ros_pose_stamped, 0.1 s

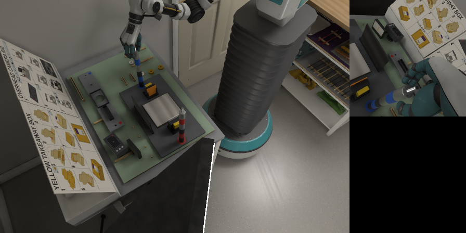R 576 -354 1070, 0 1 -100, 96 26 0, 33, tips 14 23 124, 24 71 126, 6 71 125, -10 40 65, -22 39 59. Base. Camera 1094 392 1948, -38 -37 -85, -69 73 -1
pose: {position: {x: 0.5760, y: -0.3539, z: 1.0696}, orientation: {x: -0.607, y: -0.795, z: -0.004, w: 0.003}}
gripper: {position: 0.0333}
thumb: {thumb_x: 0.0145, thumb_y: 0.0228, thumb_z: 0.1240}
index: {index_x: 0.0239, index_y: 0.0711, index_z: 0.1256}
middle: {middle_x: 0.0063, middle_y: 0.0710, middle_z: 0.1249}
ring: {ring_x: -0.0098, ring_y: 0.0401, ring_z: 0.0652}
little: {little_x: -0.0217, little_y: 0.0394, little_z: 0.0586}
base: {forward: 0.0000, left: 0.0000, turn_left: 0.000}

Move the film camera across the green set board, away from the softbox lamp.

pose: {position: {x: 0.5763, y: -0.3540, z: 1.0846}, orientation: {x: -0.607, y: -0.795, z: -0.004, w: 0.003}}
gripper: {position: 0.0367}
thumb: {thumb_x: 0.0146, thumb_y: 0.0192, thumb_z: 0.1245}
index: {index_x: 0.0238, index_y: 0.0741, index_z: 0.1256}
middle: {middle_x: 0.0063, middle_y: 0.0741, middle_z: 0.1254}
ring: {ring_x: -0.0098, ring_y: 0.0400, ring_z: 0.0661}
little: {little_x: -0.0215, little_y: 0.0394, little_z: 0.0587}
base: {forward: -0.0001, left: 0.0000, turn_left: 0.000}
